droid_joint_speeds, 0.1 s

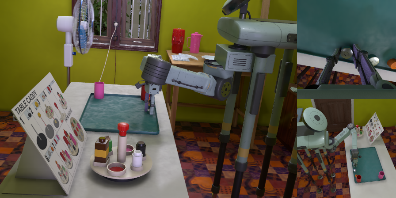R joints -40 106 85 138 75 82 -111, 499 -162 823, 0 0 -100, 24 -97 0, 37. Torso joints 592. Base. Camera 606 1415 1401, -6 -95 -31, -100 4 7

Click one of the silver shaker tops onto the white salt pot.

[0.00, 0.00, 0.00, 0.00, 0.00, 0.00, 0.00, 1.00, 0.000, 0.000, 0.000, 0.00]
